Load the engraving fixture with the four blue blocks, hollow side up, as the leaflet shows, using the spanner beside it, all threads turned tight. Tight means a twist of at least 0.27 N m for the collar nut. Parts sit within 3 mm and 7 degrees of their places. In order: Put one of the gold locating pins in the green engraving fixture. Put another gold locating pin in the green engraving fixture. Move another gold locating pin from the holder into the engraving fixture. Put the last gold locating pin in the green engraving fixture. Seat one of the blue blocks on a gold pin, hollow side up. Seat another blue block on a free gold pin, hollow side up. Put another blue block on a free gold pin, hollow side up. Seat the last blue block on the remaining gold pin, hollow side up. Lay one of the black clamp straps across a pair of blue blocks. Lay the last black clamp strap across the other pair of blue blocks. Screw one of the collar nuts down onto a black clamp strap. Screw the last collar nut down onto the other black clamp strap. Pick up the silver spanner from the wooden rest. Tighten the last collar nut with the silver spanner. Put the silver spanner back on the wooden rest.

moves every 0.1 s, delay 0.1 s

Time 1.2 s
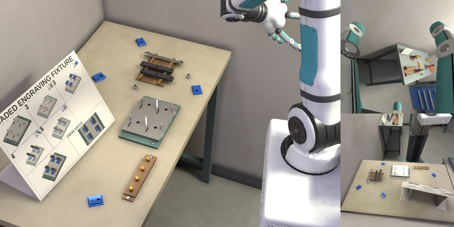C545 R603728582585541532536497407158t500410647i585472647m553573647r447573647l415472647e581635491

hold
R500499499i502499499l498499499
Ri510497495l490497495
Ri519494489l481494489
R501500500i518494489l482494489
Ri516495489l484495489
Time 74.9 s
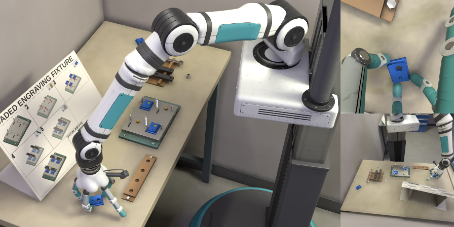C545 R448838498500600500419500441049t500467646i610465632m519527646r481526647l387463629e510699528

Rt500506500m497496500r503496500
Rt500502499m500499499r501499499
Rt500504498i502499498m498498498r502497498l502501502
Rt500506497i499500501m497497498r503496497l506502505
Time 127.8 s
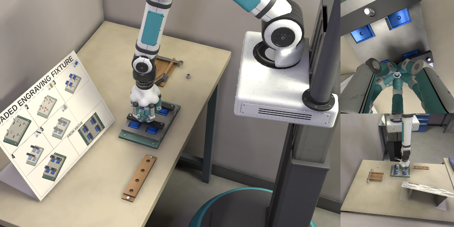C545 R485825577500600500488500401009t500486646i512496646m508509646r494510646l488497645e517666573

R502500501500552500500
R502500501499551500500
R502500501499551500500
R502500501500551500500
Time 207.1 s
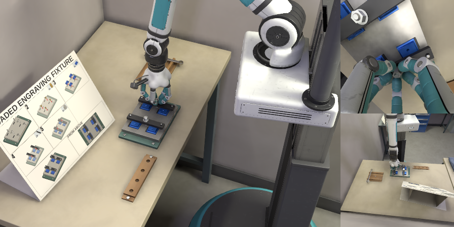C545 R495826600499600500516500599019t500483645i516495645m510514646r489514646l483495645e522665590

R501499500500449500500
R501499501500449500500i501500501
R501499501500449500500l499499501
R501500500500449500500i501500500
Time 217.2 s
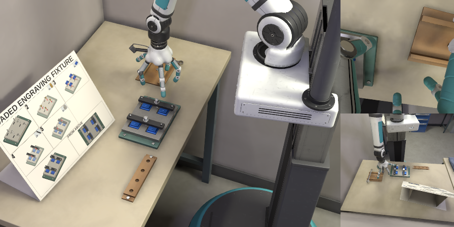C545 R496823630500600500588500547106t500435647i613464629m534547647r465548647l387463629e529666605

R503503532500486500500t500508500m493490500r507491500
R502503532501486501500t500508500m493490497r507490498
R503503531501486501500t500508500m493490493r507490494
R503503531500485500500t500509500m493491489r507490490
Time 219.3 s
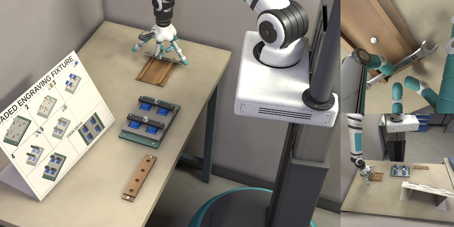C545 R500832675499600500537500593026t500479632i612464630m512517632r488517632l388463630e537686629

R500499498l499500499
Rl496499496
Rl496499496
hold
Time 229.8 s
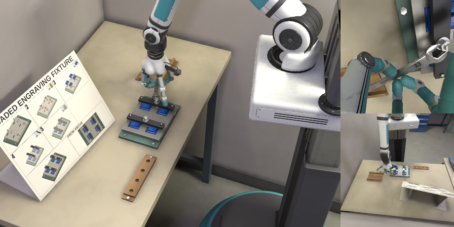C545 R493827621500600504400500500011t500485633i612464630m507511633r493511633l390464630e532673597

hold
R501499500
hold
hold
hold
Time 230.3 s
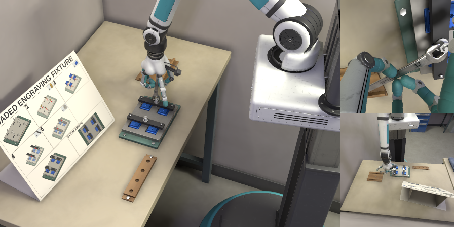C545 R493827621500600504400500500011t500485633i612464630m507511633r493511633l390464630e532673597

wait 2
R501499498t500502499m499498499r501498499l497499499
R501499496t500504497i498501502m498496497r502496497l499500500
R501499494t500507496i495502504m497494496r504495496l503501503
R503499495500501500500t500507495i494502505m496494495r504494495l506502506
R507499497500508500500i494502505l508503507
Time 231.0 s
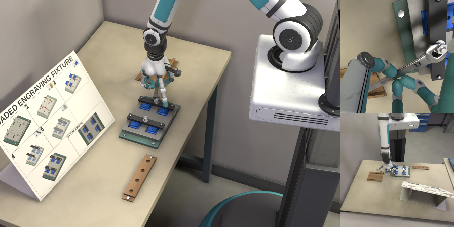C545 R493827619500600504400500499011t500485633i610464631m507511633r493511633l390464632e532672596

R511499497500514500500i494502505m498493495l506502505
R513499497500517500500i494502504
R513500497500518500500t500507495i494502504l504501503
R512500496500518500500i493502504
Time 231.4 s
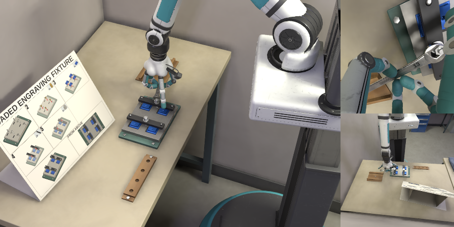C545 R496827619500600505401499513011t500486633i604466636m506511633r493511633l397466638e533671596

R512499496499517500500i493502504
R512499495499516500500
R511499495500516500500i495502503r504493495
R511500494500515499500
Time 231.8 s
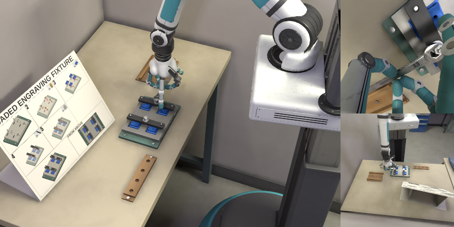C545 R501827618501600504409499540011t500486633i595469642m506511633r493511633l400467640e534670596

R510500494500515499500i496501502
R510500494500514500500i496501502
R510499493500514500500
R509499493499513500500
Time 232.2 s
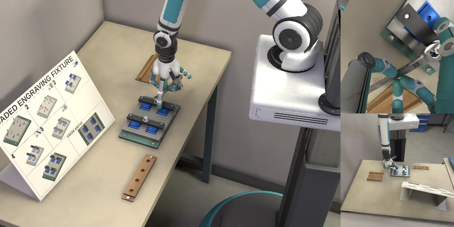C545 R504827616502600504419499559011t500486633i591471644m506511633r493511633l400467640e534669596

R508500493499512500500
R508500493500511500500
R507499493500510500500m499493496r503492495
hold
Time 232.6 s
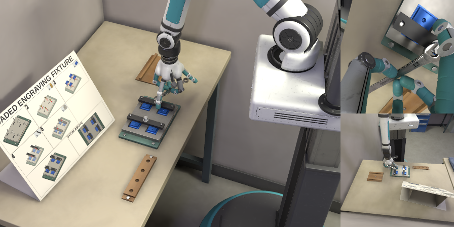C545 R507828614502600503431499572011t500486633i589471645m506512633r493511633l400467640e535668596

hold
R502500498500501499500
hold
Rr503491494
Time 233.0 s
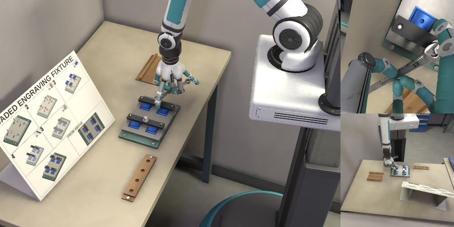C545 R508828614503600503435499576011t500486633i589471645m506512633r493512633l400467640e535668595

hold
R500499500500495500500
R498499502500491500500
R498499502500492500500
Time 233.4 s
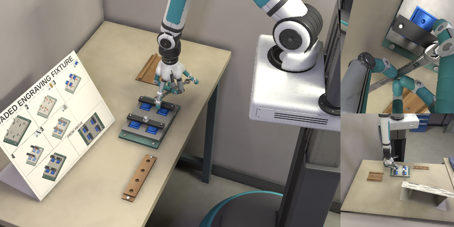C545 R507828614503600503431500573011t500486633i589471645m506512633r493511633l400467640e535668596

R499499501500496500500
R501499502
R503499504m501493496
hold
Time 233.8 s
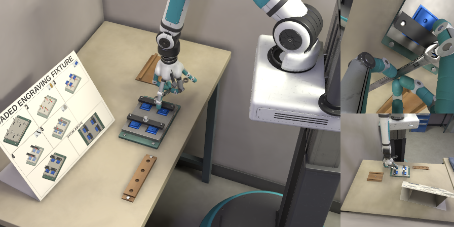C545 R507827615503600503428500569010t500486633i589471645m506511633r493511633l400467640e535669596

hold
hold
Rt500508494i506498497m500496498r501495496l498499498
hold
Ri507498496
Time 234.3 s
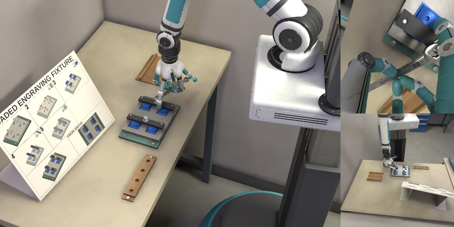C545 R507827615503600503428500569010t500486633i592470644m506511633r493511633l400467640e535669596

Ri506498496l497500498
Rt500507494i506498496l497500498
Ri506498496m500497498r501496497
Ri506498496
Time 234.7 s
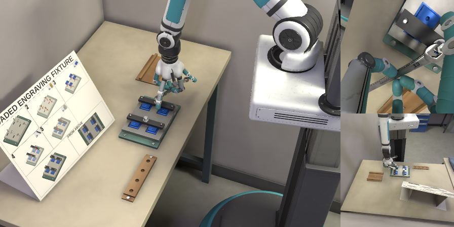C545 R507828615503600503428500569011t500486633i599468639m506511633r493511633l402468641e535669596

Ri506498496
hold
hold
R502498503i506498495l494498496
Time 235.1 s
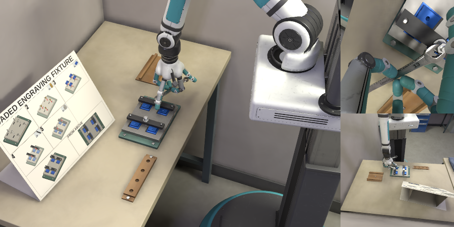C545 R507828615503600503428500569011t500486633i605466635m506512633r493511633l402469641e535669596

R504498505
R505498507
R504497506l495498496
R502493504l495498496
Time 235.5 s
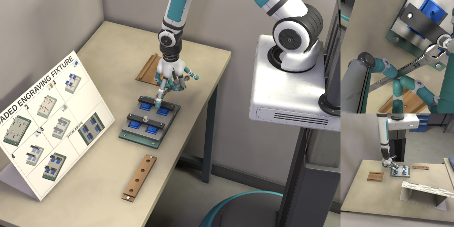C545 R509827617503600503428500569011t500486632i610464631m506512633r493512633l398467638e536668598

R502487501l495498495
R501479496500502500500
R501475490500506500500
R501485473500516500500
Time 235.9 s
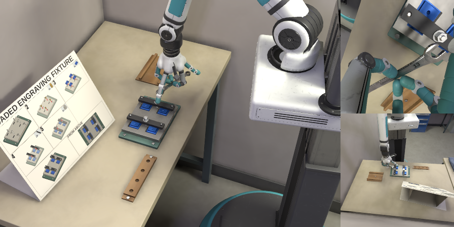C545 R509821617503600503429500571011t500486632i611464631m506512633r493512633l396466637e539664596

R501500456500526500500
R501508446499531500500
R501509444499532501500
R502509446500532501500
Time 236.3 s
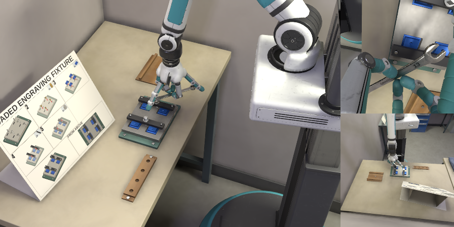C545 R509821598504600502461500592011t500486632i611464631m506512633r493512633l397466637e537661587

R502509451500529500500
R502509469499519500500
R501509487499509500500
hold
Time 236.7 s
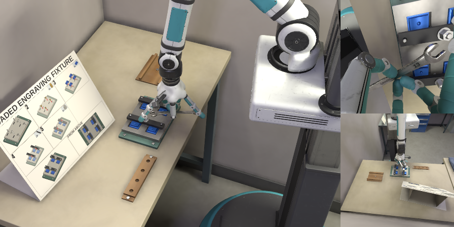C545 R509825581504600501495499600011t500486632i611464631m506512633r493512633l397466637e531663575

R501501500
hold
hold
R500500499501500500500
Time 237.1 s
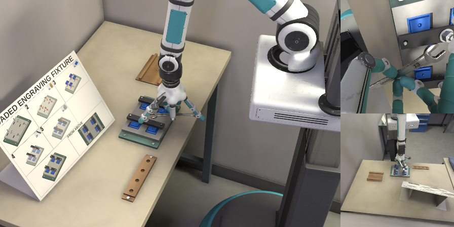C545 R509826580504600500496500600011t500486632i611464631m506512633r493512633l397466637e530664575

R498502498503500500500
R498502497504500500500
R498502496504500501500
R498501497
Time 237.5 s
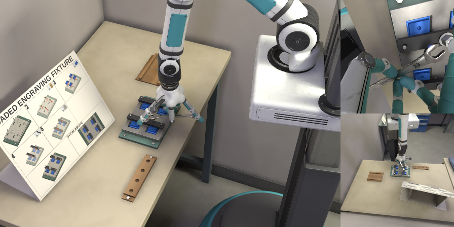C545 R508827579504600505496495600011t500486632i611464631m506512633r493512633l397466637e529665573

R498500499
R498499500
R498499500
R497499500
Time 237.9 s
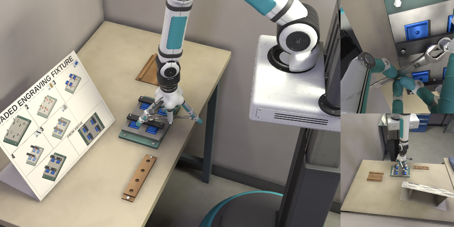C545 R507827578504600506496494600011t500486632i611464631m506512633r493512633l397466637e528666571

R496499500
hold
hold
hold
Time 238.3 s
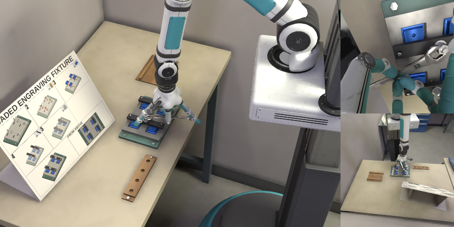C545 R505827578504600506496494600011t500486632i611464631m506512633r492512633l397466637e528666571

R499498501t500502499i501500499r501497498l491497492
R496499501t500504497i498500502m499494496r503495496l494498495
R495499500t500507495i496501504m498493495r504493494l498499498
R496499499500501500500i494502505r504493495l503501502
R498499496500506500500i494502505l504502503
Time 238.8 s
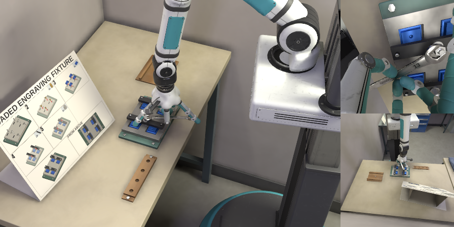C545 R504827578504600506496494600011t500486633i610464632m506512633r493511633l394465635e528666571

R500499492500512500500i494502505l503501502
R500499491500514500500i494502504
R500499491500514500500i494502504l499499499
R499500492500514500500i494502504
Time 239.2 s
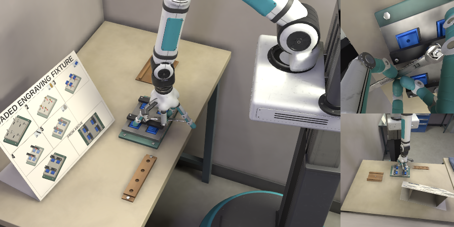C545 R503827576505600505510494599011t500486632i603466637m506512633r493512633l402468641e527667569

R499500492500513500500i493502504m497493495l497499498
R499499493500511501500
R499499494499509501500i493502504
R499499496499506500500i494502503
